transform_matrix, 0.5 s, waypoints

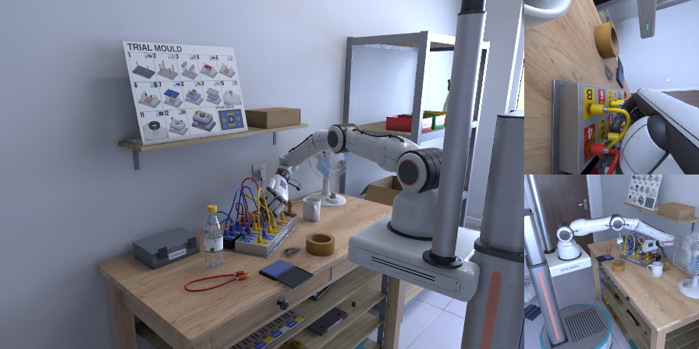R 719 -45 56, 36 57 -74, -83 56 4, 11, tips 25 44 154, 25 90 156, 9 62 105, -14 57 96, -30 56 85. Base. Camera -319 1084 641, 66 -71 -25, -74 -68 0
matrix: -0.437 -0.826 0.356 0.719 -0.597 0.562 0.573 -0.045 -0.673 0.038 -0.739 0.056; gripper: 0.011; thumb: 0.025 0.044 0.154; index: 0.025 0.090 0.156; middle: 0.009 0.062 0.105; ring: -0.014 0.057 0.096; little: -0.030 0.056 0.085
base: 0.000 0.000 0.000

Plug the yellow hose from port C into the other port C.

matrix: -0.415 -0.824 0.385 0.723 -0.608 0.566 0.557 -0.043 -0.677 -0.003 -0.736 0.071; gripper: 0.014; thumb: 0.027 0.041 0.155; index: 0.025 0.089 0.156; ring: -0.014 0.056 0.097; little: -0.030 0.056 0.084
